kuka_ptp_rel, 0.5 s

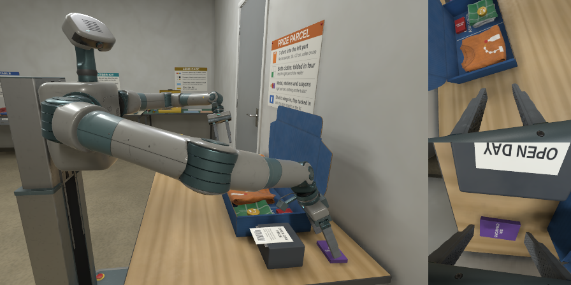R joints 82 36 -100 71 -113 54 -130, 831 -312 806, 45 -3 -89, 7 100 0, 104. L joints 82 66 -79 103 -75 71 -64, 606 324 971, 14 -47 -87, -97 9 -21, 52. Torso joints 678. Base. Camera 386 -908 1302, 13 96 -26, 99 -13 1

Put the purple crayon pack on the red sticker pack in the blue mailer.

R: PTP_REL {A1 -2.12, A2 -2.42, A3 0.23, A4 -5.69, A5 0.92, A6 -2.43, A7 -2.85}
L: PTP_REL {A1 0.00, A2 0.04, A3 0.00, A4 0.06, A5 0.00, A6 -0.01, A7 0.02}
